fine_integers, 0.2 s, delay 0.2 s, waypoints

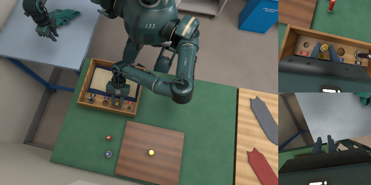R 357 -379 153, 0 0 -100, -94 -34 0, 20. L 473 83 52, 57 20 -80, 34 -94 0, 30. Base. Camera 620 315 961, -27 -17 -95, -53 85 0
35708,-37870,15303,25719,-17998,24,2019,47305,8305,5219,-28367,-4878,-9489,2990,0,0,0

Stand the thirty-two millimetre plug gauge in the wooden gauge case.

35717,-37854,15296,25610,-18105,105,2019,48757,8959,11045,-28409,-4866,-9331,3990,-11,8,0
